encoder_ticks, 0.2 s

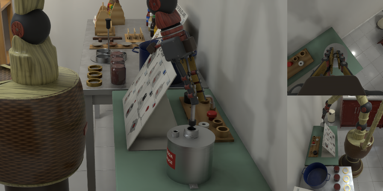R joints 27 3 28 104 2 21 -3, 564 -270 1048, 36 -17 -92, -44 -90 0, 11. Torso joints 242. Camera 462 -1364 1510, -4 92 -39, 100 4 1
2359,2083,2362,3235,2071,2289,2013,11,242

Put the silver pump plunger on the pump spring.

2359,2086,2366,3236,2073,2282,2011,7,242
